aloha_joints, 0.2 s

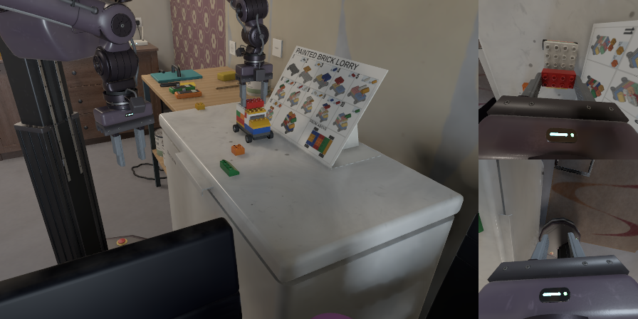R joints 104 60 -120 124 -71 -4 2, 362 -230 123, 0 0 -100, -51 -86 0, 38. L joints 100 40 -117 89 -70 8 92, 512 245 121, 0 0 -100, 73 68 0, 62. Torso joints 812. Base. Camera 802 -813 475, -27 84 -46, 95 31 0
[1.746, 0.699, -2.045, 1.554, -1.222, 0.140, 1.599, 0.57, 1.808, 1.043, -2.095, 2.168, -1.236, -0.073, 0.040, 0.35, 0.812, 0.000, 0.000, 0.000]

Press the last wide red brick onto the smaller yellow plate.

[1.743, 0.697, -2.045, 1.551, -1.220, 0.138, 1.599, 0.47, 1.808, 1.043, -2.095, 2.168, -1.236, -0.073, 0.039, 0.35, 0.812, 0.000, 0.000, 0.000]
